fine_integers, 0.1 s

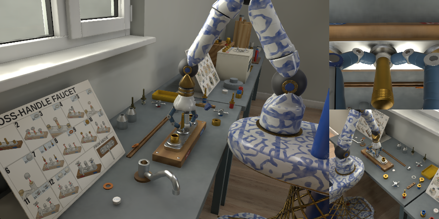R 408 49 61, 1 0 -100, 51 86 1, 29, tips 0 -24 133, 19 10 132, -19 10 132. Base. Camera 127 1008 556, 33 -86 -38, -93 -37 5
40839,4875,6094,8235,30278,84,2866,0,-2407,13258,1908,976,13204,-1917,970,13199,0,0,0

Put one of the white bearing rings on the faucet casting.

40871,4884,5920,8233,30255,96,1363,0,-1962,12986,1427,677,12913,-1459,595,12910,7,6,0
